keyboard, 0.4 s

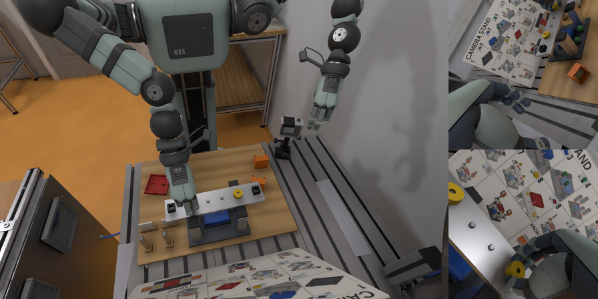R -84 500 268, 0 100 1, 27 1 -96, 15, tips 13 26 104, 20 53 105, 5 54 105, -8 36 48. L 243 410 468, 1 100 0, 33 0 94, 44, tips 13 -11 104, 20 -68 105, 5 -68 105, -8 -34 55. Base. Camera 635, 0 75 66, 100 0 0

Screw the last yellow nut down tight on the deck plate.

R> d2 s1 k1 e35 x13 thumb -2 -20 8 index 2 9 3 middle 0 11 5 ring 0 0 -1 L> d1
